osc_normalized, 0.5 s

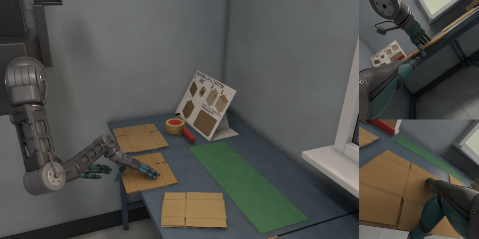R 394 -165 786, 2 0 -100, 96 -28 2, 96, tips 15 -25 118, 27 146 93, 8 161 92, -18 148 94. L 220 -81 736, 41 0 -91, -91 -1 -41, 29, tips 56 -104 75, 27 -143 97, 5 -153 102, -17 -145 97. Base. Camera 178 -1431 1652, 29 86 -41, 95 -32 1

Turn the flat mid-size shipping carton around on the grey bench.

[0.012, 0.002, -0.039, -0.004, -0.042, 0.009, -1.00, 0.030, 0.034, 0.015, 0.013, 0.001, 0.007, -0.064, -0.061, 0.081, 0.020, 0.033, -0.050, 0.213, 0.008, -0.025, 0.004, -0.067, 0.002, 0.38, 0.000, 0.000, 0.000, 0.000, 0.000, 0.000, 0.000, 0.000, 0.000, 0.000, 0.000, 0.000, 0.000, 0.000, 0.000]
